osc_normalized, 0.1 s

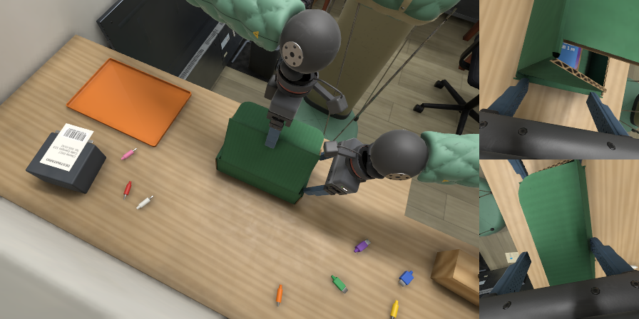R 690 -65 184, 8 1 -100, 99 12 8, 92. L 695 62 82, 5 -43 -90, -99 -13 0, 90. Base. Camera 1015 1 677, -38 -17 -91, -52 85 6

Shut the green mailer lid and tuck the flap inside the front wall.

[-0.061, -0.006, -0.035, -0.001, -0.010, 0.000, -0.67, 0.000, 0.000, 0.000, 0.000, 0.000, 0.000, -0.63, 0.000, 0.000, 0.000]
